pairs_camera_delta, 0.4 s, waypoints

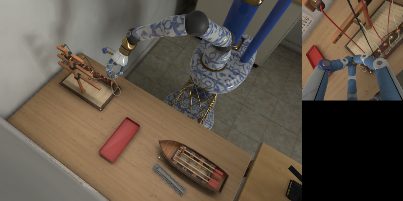R -222 -140 1154, -55 70 45, 22 -40 89, 6, tips 0 -9 145, 11 4 144, -12 5 144. Base. Camera 1152, 6 -47 -88

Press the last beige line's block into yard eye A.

position x=-23 y=+26 z=-7 rotation rx=-0.9 ry=+0.1 rz=+2.0 grip=-6 thumb thumb_x=+0 thumb_y=+5 thumb_z=-2 index index_x=-19 index_y=-3 index_z=-11 middle middle_x=+20 middle_y=-4 middle_z=-11
